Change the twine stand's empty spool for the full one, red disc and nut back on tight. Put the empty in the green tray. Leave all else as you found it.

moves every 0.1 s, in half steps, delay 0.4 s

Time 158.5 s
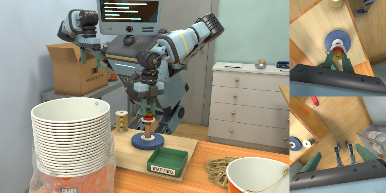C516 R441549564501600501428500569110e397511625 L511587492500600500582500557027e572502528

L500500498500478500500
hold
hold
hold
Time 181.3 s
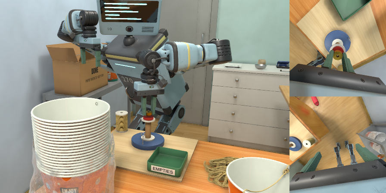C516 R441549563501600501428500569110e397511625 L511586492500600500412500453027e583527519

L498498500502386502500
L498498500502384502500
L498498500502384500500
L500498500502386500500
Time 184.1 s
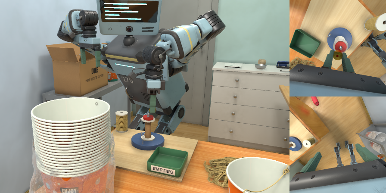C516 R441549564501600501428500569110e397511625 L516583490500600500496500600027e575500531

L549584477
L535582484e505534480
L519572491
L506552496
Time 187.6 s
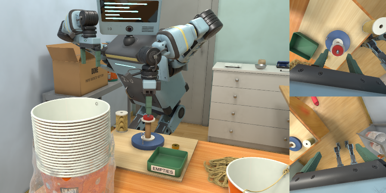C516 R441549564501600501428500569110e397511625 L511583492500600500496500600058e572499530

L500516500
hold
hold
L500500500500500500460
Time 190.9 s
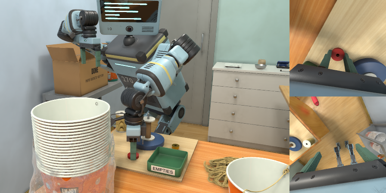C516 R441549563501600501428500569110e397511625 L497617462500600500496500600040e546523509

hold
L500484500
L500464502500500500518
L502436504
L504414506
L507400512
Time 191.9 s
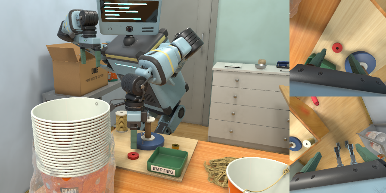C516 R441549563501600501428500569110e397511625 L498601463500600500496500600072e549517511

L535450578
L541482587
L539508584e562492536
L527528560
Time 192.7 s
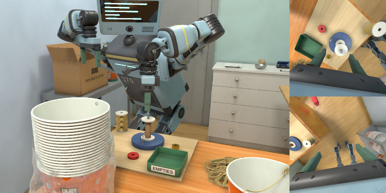C516 R441549564501600501428500569110e397511625 L510579490500600499496501600072e573503527

hold
L498528500
L498554498
L498558500
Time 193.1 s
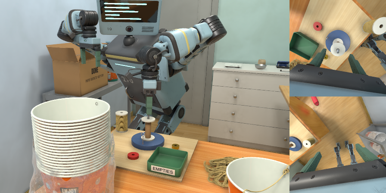C516 R441549563501600501428500569110e397511625 L511583492500600500496500600072e576504528

L500546500
L500526500
hold
hold
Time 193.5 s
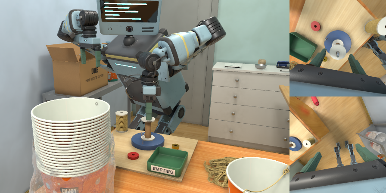C516 R441549563501600501428500569110e397511625 L511590492500600500496500600072e574506526

L500500500500500500477
L500500500
hold
hold
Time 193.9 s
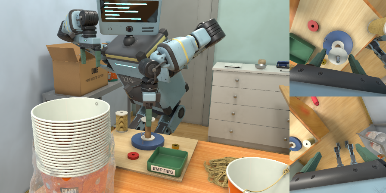C516 R441549563501600501428500569110e397511625 L511595492500600500496500600072e573508524

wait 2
L500466500
L500432500
L500408500
L500398502
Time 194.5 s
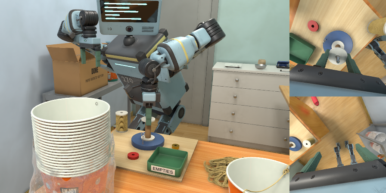C516 R441549563501600501428500569110e397511625 L511595492500600500496500600051e573508524

L500398502
L502412498
L507444480
L514480459
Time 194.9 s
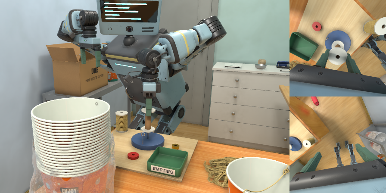C516 R441549564501600501428500569110e397511625 L511583492500600500496500600051e575504528

L524508433
L531526418
L535534412
L533540412
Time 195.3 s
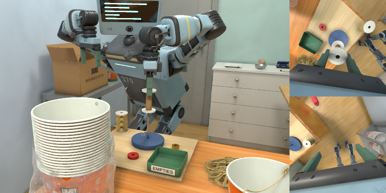C516 R441549564501600501428500569110e397511625 L511564491500600500496500600051e576500532

L533544414
L531548416
L531554420
L526556425
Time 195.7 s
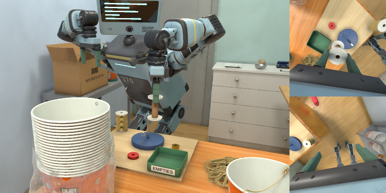C516 R441549563501600501428500569110e397511625 L517568474500600500496500600051e574505526

L519554445
L512546467
L505526484
hold
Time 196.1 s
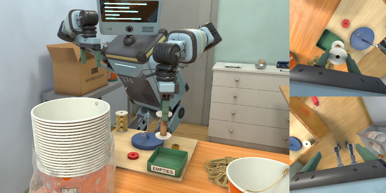C516 R441549563501600501428500569110e397511625 L525579456500600501496499600051e568512519

hold
hold
L500528500
L498552500
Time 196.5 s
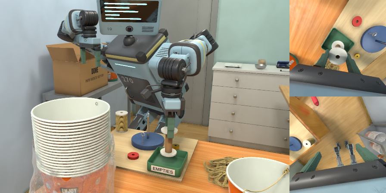C516 R441549563501600501428500569110e397511625 L528588448500600501496499600051e564518514

L500556500
L500540500
L500522500
hold
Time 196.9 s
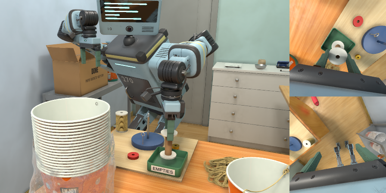C516 R441549564501600501428500569110e397511625 L528592448500600500496500600051e564519514

hold
hold
L500502500500500500517
hold
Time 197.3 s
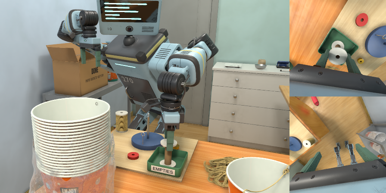C516 R441549564501600501428500569110e397511625 L528599448500600500496500600051e564522512

hold
hold
hold
hold
L500474500
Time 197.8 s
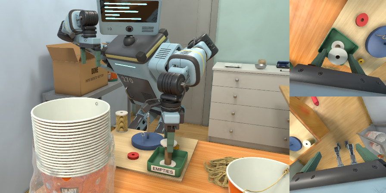C516 R441549563501600501428500569110e397511625 L528599448500600500496500600068e564522512

L498450504500502500504
L485440523500506500500
L473446547500510500500
L460456568500514500500e518460527
L451468583500516500500
L447478589500516500500
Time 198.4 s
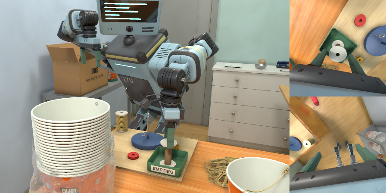C516 R441549563501600501428500569110e397511625 L527594448500600500497500600072e565520513

L445484589502516500500
L445488591502518500500
L444492593502518500500
L444494593502518500500
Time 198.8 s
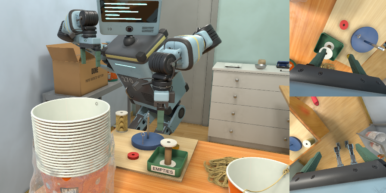C516 R441549563501600501428500569110e397512625 L519584462500600499506501600072e569512519

L443498591500518500500
L443502591500518500500
L445504591502518500500
L445508591502516500500
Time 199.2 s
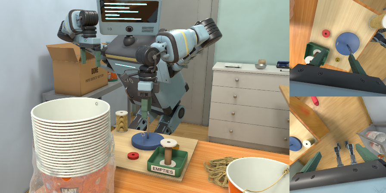C516 R441549563501600501428500569110e397511625 L507582481500600500519500598072e569507523

L445514589502516500500
L447524587502516502500e454494491
L451532579502514502500e457512479
L467540554500512500500e465524474
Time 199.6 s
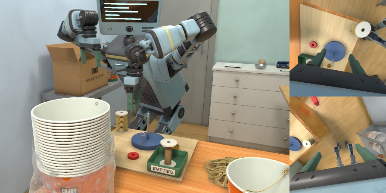C516 R441549563501600501428500569110e397511625 L495582501501600499533500595072e564501525

L482542527500508500500e475524477
L493528510e489514487
Le498504496
hold
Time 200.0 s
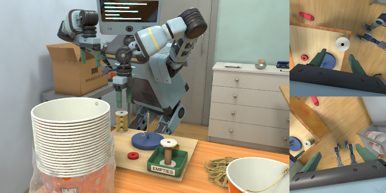C516 R441549564501600501428500569110e397511625 L484586520500600500543500590072e553499524

hold
L500516498
L500532498
L500536498
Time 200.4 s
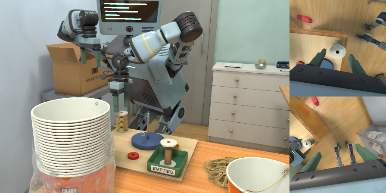C516 R441549563501600501428500569110e397511625 L481592524500600500546500589072e550502521

L500530500e493518486
L500518500
hold
L500500500
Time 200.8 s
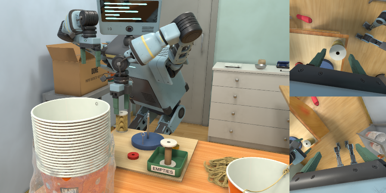C516 R441549563501600501428500569110e397511625 L481596523500600500546500589072e548503520

L500500500500502500477
hold
L500500500500500500500
hold
